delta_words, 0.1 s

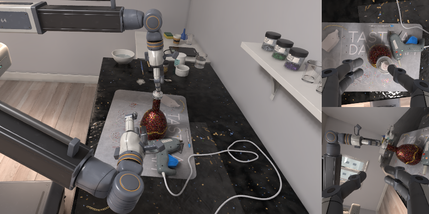R -21 443 549, 2 5 100, 36 93 -5, 34, tips 0 -26 146, 12 25 146, -12 25 146. L 43 453 822, 18 98 -2, -5 -1 -100, 47, tips 0 33 145, 12 -31 146, -12 -31 147. Camera 690, 6 56 82, 99 -11 0

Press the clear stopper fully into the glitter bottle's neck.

R right 0 close 1t500500500i500500500m500500500 L down 5 away 8 tipaway 0 open 1t500500500i500500500m500500500
